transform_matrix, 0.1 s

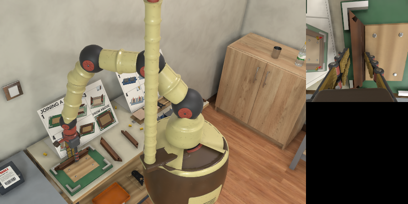R 404 450 43, 7 3 -100, -94 -34 -8, 38. Base. Camera -712 530 1299, 69 -34 -64, -42 -91 3
matrix: 0.344 -0.936 0.073 0.404 -0.939 -0.343 0.027 0.450 -0.001 -0.078 -0.997 0.043; gripper: 0.038
base: 0.000 0.000 0.000

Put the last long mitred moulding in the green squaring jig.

matrix: 0.345 -0.937 0.055 0.404 -0.939 -0.344 0.017 0.450 0.003 -0.057 -0.998 0.062
